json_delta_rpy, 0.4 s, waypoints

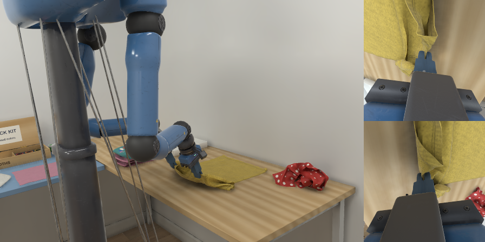R 349 -74 864, 38 8 -92, 90 19 38, 3. L 346 104 864, 38 -8 -92, -90 19 -39, 3. Base. Camera -458 -1126 1368, 57 80 -20, 81 -59 -7

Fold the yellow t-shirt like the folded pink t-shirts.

{"right": {"position": {"x": -23.9, "y": -0.1, "z": -29.0}, "rotation": {"roll": 0.4, "pitch": -1.1, "yaw": 3.7}, "grip": 0.01}, "left": {"position": {"x": -24.0, "y": 0.4, "z": -28.7}, "rotation": {"roll": -0.3, "pitch": -1.2, "yaw": -2.9}, "grip": 0.00}, "base": {"forward": 0.0, "left": -0.1, "turn_left": 0.0}}
